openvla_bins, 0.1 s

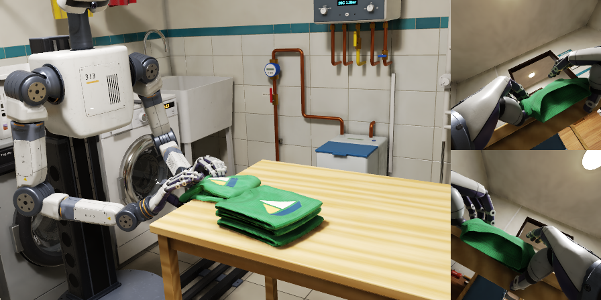R -81 130 1377, 97 16 -16, 10 -94 -32, 96, tips 15 -12 123, 21 106 124, 4 106 125, -13 107 121, -28 104 102. L -32 91 1476, 56 42 -71, -7 88 47, 12, tips 15 -32 124, 21 -59 125, 4 -60 125, -12 -54 122, -28 -56 109. Base. Camera 1314, -7 -96 -28

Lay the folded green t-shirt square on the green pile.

128 126 127 128 128 128 255 128 128 128 128 128 128 128 128 128 128 128 128 128 128 128 128 128 128 128 128 128 28 128 128 128 128 128 128 128 128 128 128 128 128 128 128 128 128 128 128
